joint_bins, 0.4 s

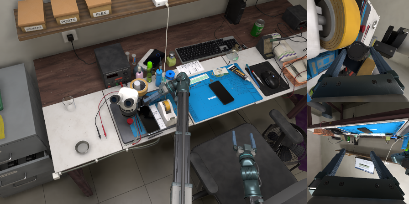R joints -18 3 23 -23 -17 24, 682 3 998, 95 18 -27, -19 98 0, 80. L joints 15 224 224 -58 -111 34, 744 545 943, -54 68 -50, -58 13 81, 75. Torso joints 573. Camera -30 289 2191, 52 15 -84, 33 -94 3

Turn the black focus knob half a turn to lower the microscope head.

128 128 128 128 128 128 255 122 128 128 119 128 124 239 128
